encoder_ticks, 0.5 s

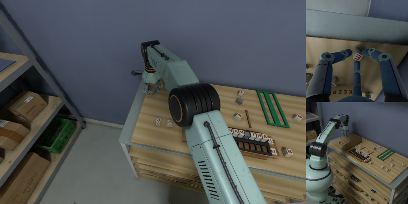R joints -30 59 37 -5 76 55, 587 343 904, 1 0 -100, 91 -42 1, 30, tips 0 -23 146, 20 11 146, -20 12 146. Torso joints 248. Base. Camera 48 225 1489, 61 12 -78, 20 -98 0
1709,2722,2464,1993,2908,2677,30,0,-23,146,20,11,146,-20,12,146,248,0,0,2048

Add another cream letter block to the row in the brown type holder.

1711,2723,2472,1993,2898,2676,23,0,-15,147,19,11,147,-19,10,147,248,0,0,2048
